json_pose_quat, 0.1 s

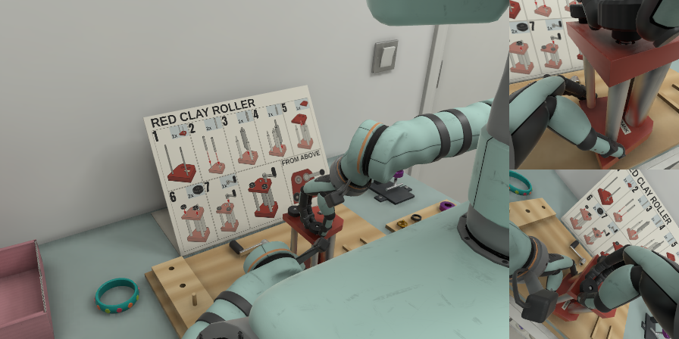R 398 -172 160, -2 1 -100, 100 8 -2, 19, tips 13 23 104, 18 54 105, 3 56 106. L 435 -176 36, -1 -68 -74, -100 -1 2, 76, tips 15 6 104, 19 -81 107, 5 -84 107. Base. Camera -91 240 614, 76 -45 -48, -51 -86 0
{"right": {"position": [0.398, -0.172, 0.160], "rotation": [0.009, -0.680, -0.733, 0.003], "gripper": 0.019, "thumb": [0.013, 0.023, 0.104], "index": [0.018, 0.054, 0.105], "middle": [0.003, 0.056, 0.106]}, "left": {"position": [0.435, -0.176, 0.036], "rotation": [0.263, 0.664, -0.654, 0.251], "gripper": 0.076, "thumb": [0.015, 0.006, 0.104], "index": [0.019, -0.081, 0.107], "middle": [0.005, -0.084, 0.107]}, "base": [0.000, 0.000, 0.000]}

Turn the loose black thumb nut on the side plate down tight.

{"right": {"position": [0.400, -0.172, 0.161], "rotation": [0.002, -0.823, -0.569, 0.003], "gripper": 0.006, "middle": [0.003, 0.055, 0.106]}, "left": {"position": [0.436, -0.175, 0.033], "rotation": [0.253, 0.663, -0.657, 0.253], "gripper": 0.061, "thumb": [0.007, -0.040, 0.099], "index": [0.018, -0.063, 0.109], "middle": [0.005, -0.067, 0.106]}}
